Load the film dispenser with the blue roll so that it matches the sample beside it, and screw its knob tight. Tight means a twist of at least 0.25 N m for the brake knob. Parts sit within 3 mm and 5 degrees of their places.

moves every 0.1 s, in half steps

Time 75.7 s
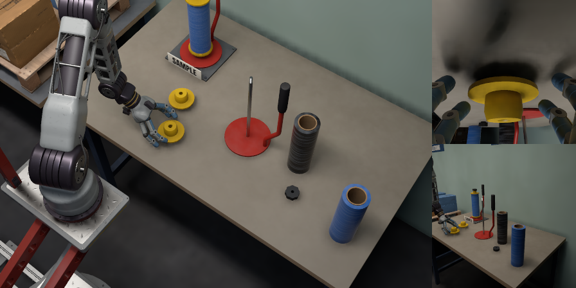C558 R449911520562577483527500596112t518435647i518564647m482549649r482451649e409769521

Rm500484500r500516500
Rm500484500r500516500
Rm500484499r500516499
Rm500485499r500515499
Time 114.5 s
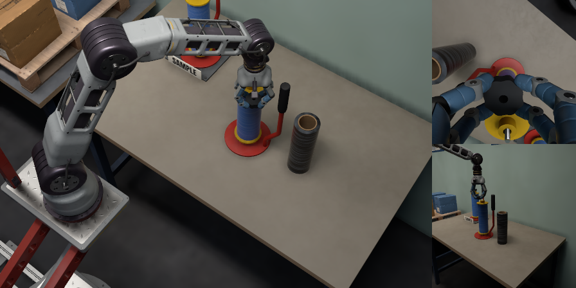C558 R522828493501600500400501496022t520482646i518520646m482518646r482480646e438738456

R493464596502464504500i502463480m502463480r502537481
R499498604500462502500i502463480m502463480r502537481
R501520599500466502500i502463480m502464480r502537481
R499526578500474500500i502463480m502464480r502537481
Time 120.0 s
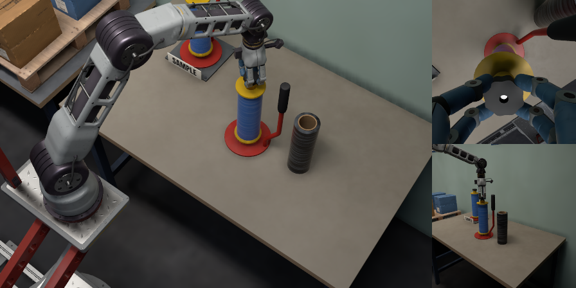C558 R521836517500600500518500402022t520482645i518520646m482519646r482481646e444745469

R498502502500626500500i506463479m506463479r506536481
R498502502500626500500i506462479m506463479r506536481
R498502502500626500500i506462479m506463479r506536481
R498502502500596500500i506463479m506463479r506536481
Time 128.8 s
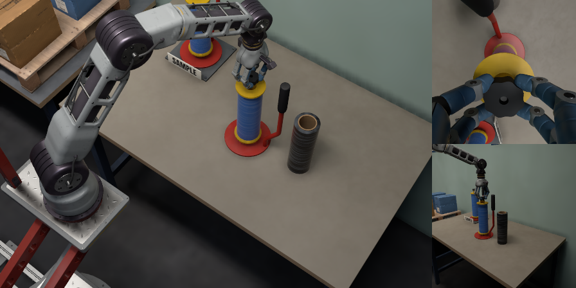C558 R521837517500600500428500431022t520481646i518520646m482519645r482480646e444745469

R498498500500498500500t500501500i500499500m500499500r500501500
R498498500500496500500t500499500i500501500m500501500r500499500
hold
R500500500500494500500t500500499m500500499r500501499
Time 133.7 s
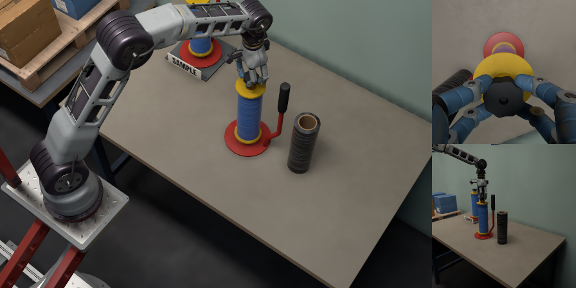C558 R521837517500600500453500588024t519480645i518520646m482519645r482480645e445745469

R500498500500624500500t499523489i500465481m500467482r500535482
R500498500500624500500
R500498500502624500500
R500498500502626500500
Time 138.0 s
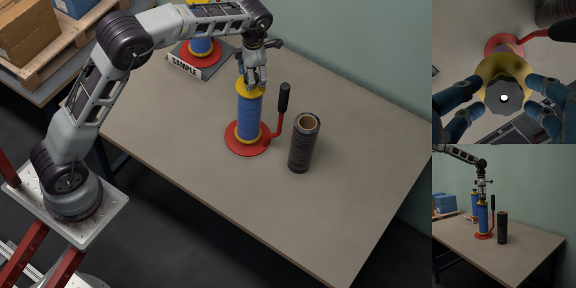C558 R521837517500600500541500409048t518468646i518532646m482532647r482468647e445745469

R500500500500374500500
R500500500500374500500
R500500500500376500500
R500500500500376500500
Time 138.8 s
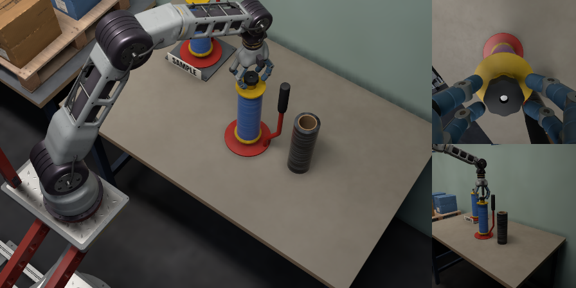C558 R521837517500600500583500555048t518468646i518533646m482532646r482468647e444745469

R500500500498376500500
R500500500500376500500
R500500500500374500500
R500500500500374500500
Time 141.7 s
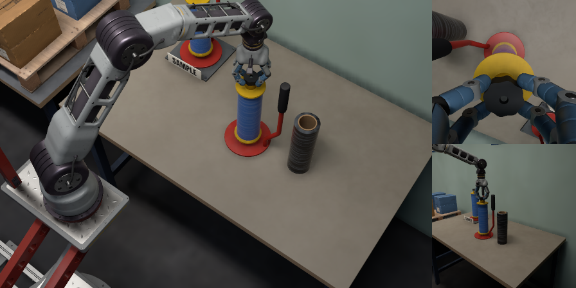C558 R521837517500600500400500509029t518478647i518523647m482522647r482477647e445745469

R500500500500562500500t500522490i500472487m500471486r500532486
R500500500500590500500t500529486i500462479m500462479r500541478
R500498500500610500500t500527487i500463481r500538479
R500498500500620500500i500464481
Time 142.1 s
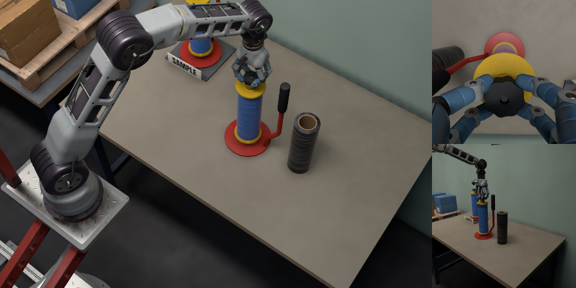C558 R521838517500600500422500563024t519482646i518521646m482520646r482481646e445745469

R500498500502622500500
R500498500502624500500r500536480
R500498500502624500500
R500498502500624500500
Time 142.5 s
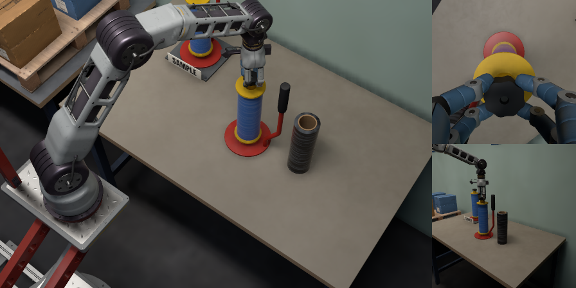C558 R521838517500600500496500600023t520482646i518521646m482520646r482481646e445745469

R500498502500624500500
R500498500502624500500
R500498500502624500500
R500498500502624500500
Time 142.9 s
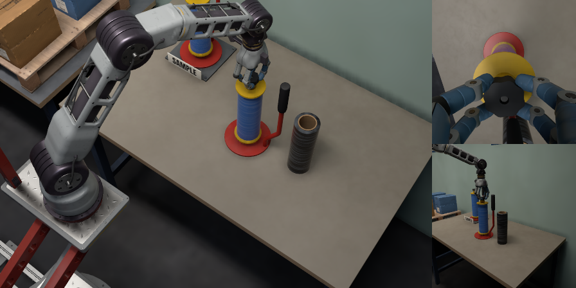C558 R521838517500600500565500576023t520482646i518521646m482520646r482481646e445745469

R500498502502624500500
R500498502502624500500
R500498502500624500500
R500498500500624500500
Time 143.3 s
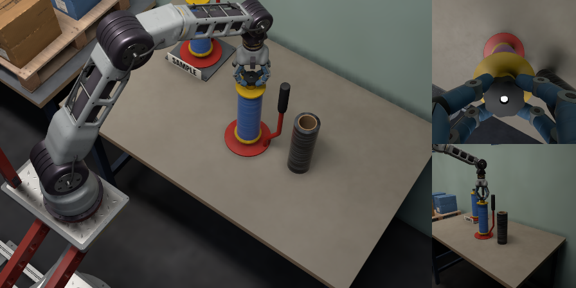C558 R521838517500600500599500489023t520482646i518521646m482520646r482481646e445745469

R500498500500624500500
R502498500502624500500
R500498500500622498500
R500498500500622498500t498525488i501464481m501464481r501536481
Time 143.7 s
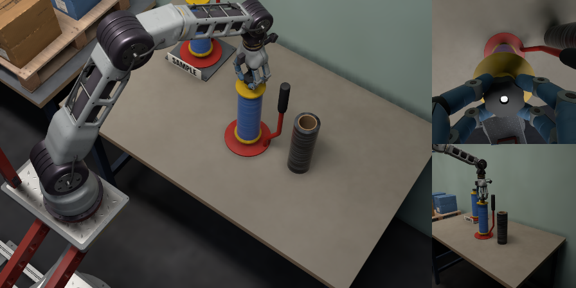C558 R521838517500600500557500418023t520482646i518521646m482520645r482481646e445745469

R500498500500624500500
R502498500502624500500
R500498500500624500500i501464480m501464480r501536481
R500498500500624500500i501464480m501464480r501536481
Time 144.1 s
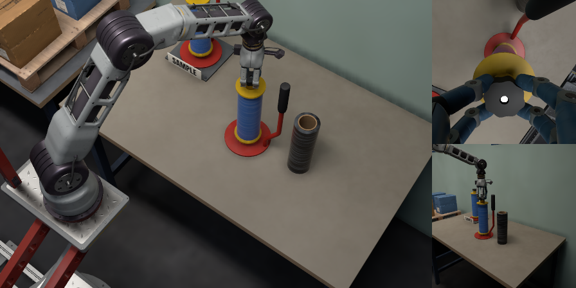C558 R521838517500600500475500403024t519481646i518521645m482520645r482481646e445745469

R500498500500616500500i501464480m501464480r501536481
R500498500500576500500i501464480m501464480r501536481
R500498500500532500500i501464480m501464480r501536481
Ri501464480m501464480r501536481
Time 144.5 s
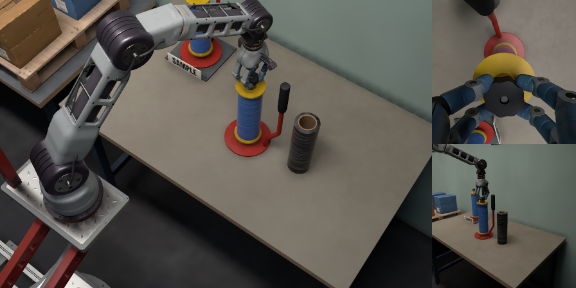C558 R521838517500600500428500431024t519481646i518521645m482520645r482481646e445745469

Ri501464480m501464480r502536481
Ri502464480m502464480r502536481
Ri502464480m502464480r502536481
Ri502464480m502464480r502536481
R500496500i502464480m502464480r502536481
Ri502464480m502464480r502535481
Rt498525487i502464480m502464480r502535481
Ri502464480m502464480r502535481
Ri502464480m502464480r502535481
Ri502464481m502464481r502535482
Rt499513495i501480493m501480493r501519493
R500496500500498500500t501500500i500499500m500499500r500501500
Rt500499500i500501500m500501500r500499500
R500496500500496500500
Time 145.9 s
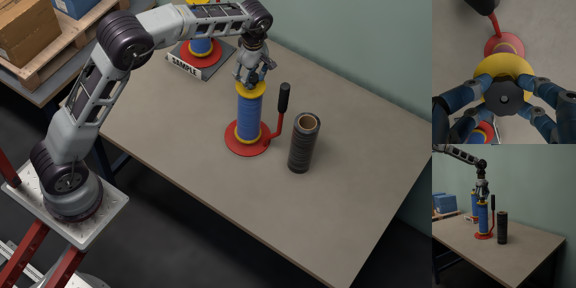C558 R521838517500600500429500430028t520480646i518523646m482522646r482479647e445745469

R500498500500494500500t499500499m500500499r500500499
R500498498500492500500t499499499i500500499m500500499
R500498498500480500500t500495500i500503500m500504500r500496500
R500498500500462500500t499490500i500509500m500509500r500490500
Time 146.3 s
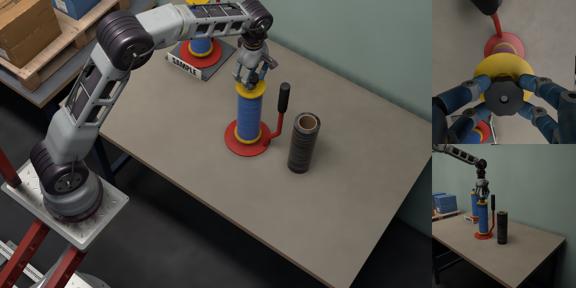C558 R521837517500600500434500425032t519477646i518525646m482523646r482477646e445745469

R498500500500434500500t499490501m500511501r500489500
R498502500500406500500i500505500m500507500r500493500
R498500498500384498500t500498500m500502500r500498500
R500500498500376498500
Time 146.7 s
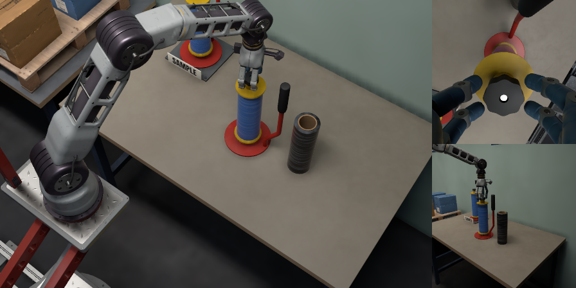C558 R521837517500600500487500401048t518468646i518532646m482532646r482467646e444745469

R500500498498376500500
R500502500498376500500
R500500502500374500500
R500500500500374500500
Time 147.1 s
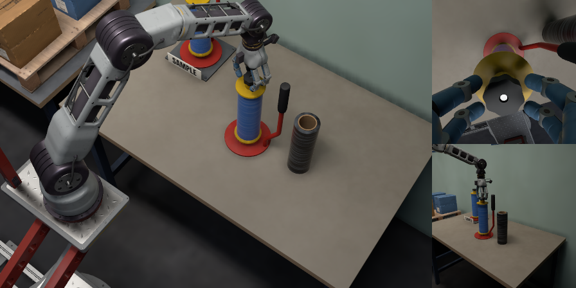C558 R521837517500600500568500426048t519468646i518532646m482532646r482468646e444745469

R500500500500376500500
R500500500500376500500
R500500500500376500500
R500500500500374500500
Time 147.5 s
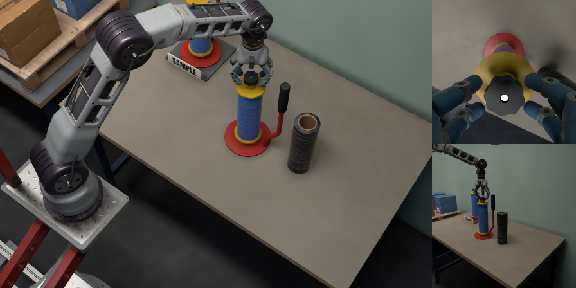C558 R521837517500600500600500504048t519468646i518532646m482532646r482468646e445745469

R500500500500374500500
R500500500500376498500
R500500500500376498500
R500500500498376500500
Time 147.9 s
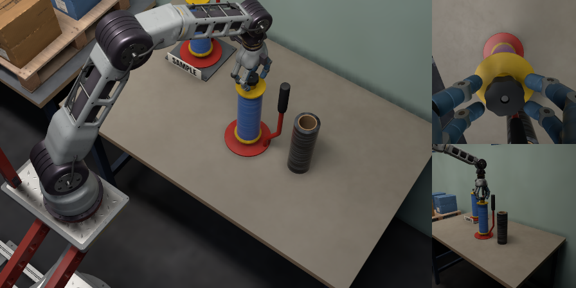C558 R521837517500600500562499579048t519468646i518532646m482532646r482468646e444745469

R500500500498374500500
R500500500500374500500
R500498500500376500500
R500500500498376500500
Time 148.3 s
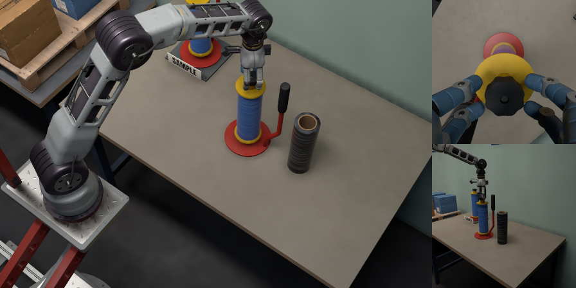C558 R521837517500600500480500598048t519468646i518532646m482532646r482468646e444745469

R500500500498376500500
R500500500500374500500
R500500500500374500500
R500500500500374498500
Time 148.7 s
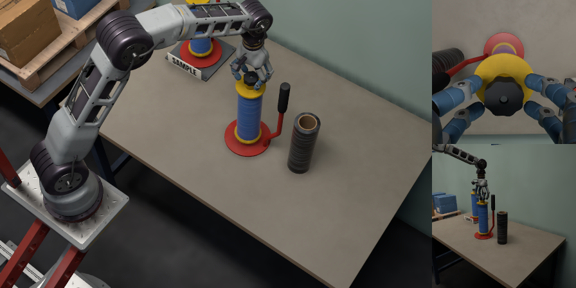C558 R521837517500600500412500548048t519468646i518532646m482532646r482468646e445745469

R500500500500402498500
R500500500500448500500
hold
hold
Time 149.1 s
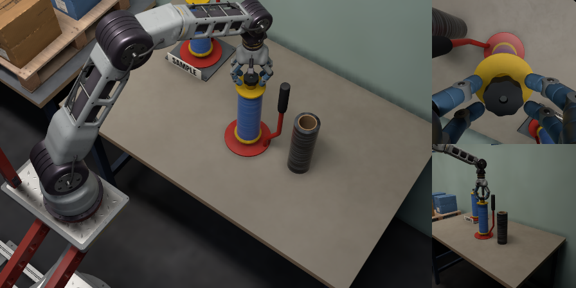C558 R521837517500600500400500505048t519468646i518532646m482532646r482468646e444745469

hold
R500500500500500500500
hold
Rt500502500i500497500m500497500r500503500
R500500500500502500500t500506500i500494500m500494500r500507500
Rt500509500i500491500m500491500r500510500
R500500500500504500500t500511500i500489500m500489500r500511500
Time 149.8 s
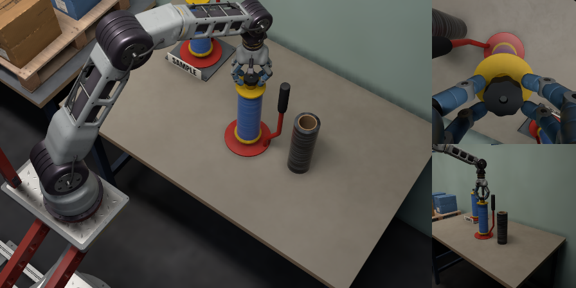C558 R521837517500600500400500506037t519473646i518527646m482527646r482473646e444745469

R500500500500506500500t500511500i500489500m500489500r500511500
R500500500500512500500t500503499i500494498m500494498r500508497
R500502500500526500500t500510496i500482493m500483493r500520492
R498502500500550500500t500516492i500474488m500475488r500528487
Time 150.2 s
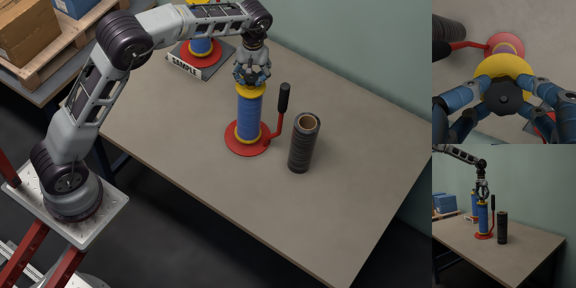C558 R521837517500600500401500515027t519479646i518521646m482521646r482477646e444745469

R500500500500574500500t500515493i500476489r500526488
R500500500500596500500i500477490m500477490r500526489
R500498500500610500500t499516493i500474488m500474488r500529487
R500498498502616500500t499518492i500472487m500472487r500530486
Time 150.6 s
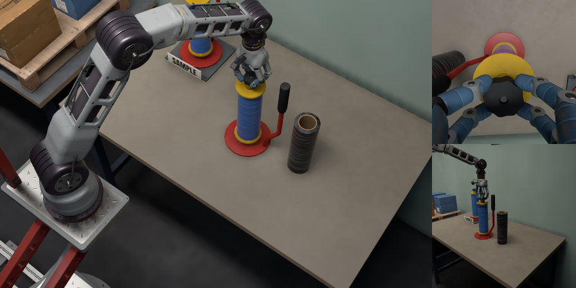C558 R521838517500600500428500569024t519480645i518520645m482520645r482478645e444745469

R500498498502618500500t499520491i500469484m500469484r500534483
R500498498502618500500t500521490i500467483m500467483r500535482
R500498500500616502500
R500498500500616502500
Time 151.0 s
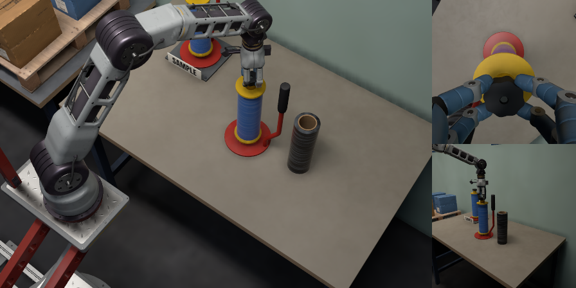C558 R521838517500600500501500600023t519481644i518520645m482520645r482479645e445745469

R498498498500618500500
R498498498500618500500
R498498498500616500500
R500498500502616500500
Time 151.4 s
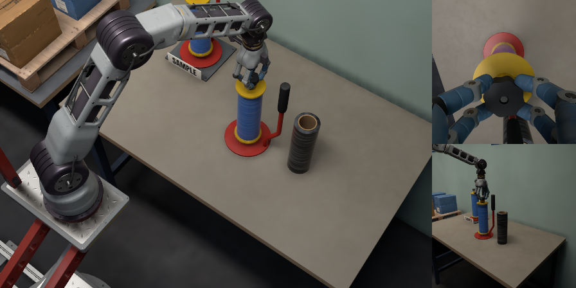C558 R521838517500600500566500575023t520481644i518520645m482520645r482480645e445745469

R498498498502616500500
R498498498502618500500
R498498498500618502500
R498498498500616502500
